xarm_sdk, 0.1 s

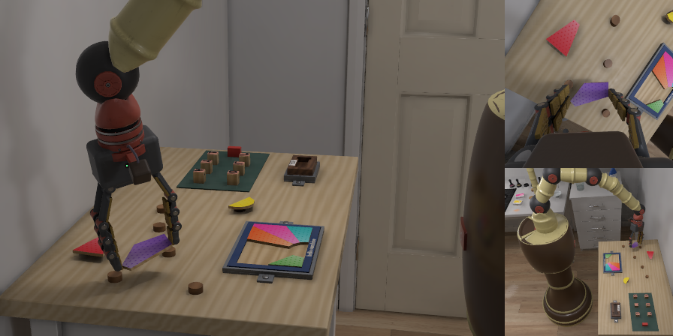R 665 12 60, -5 -22 -97, -81 -57 17, 82. Base. Camera 330 1019 533, 16 -93 -32, -99 -16 -1
arm.set_servo_cartesian([665.1, 12.4, 60.3, 170.1, -8.2, -53.4])
arm.set_gripper_position(529)
base.move(0.0, 0.0, 0.0)

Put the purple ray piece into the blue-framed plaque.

arm.set_servo_cartesian([635.0, -2.0, 60.1, 168.7, -2.3, -28.8])
arm.set_gripper_position(512)
base.move(0.2, 0.0, 0.0)
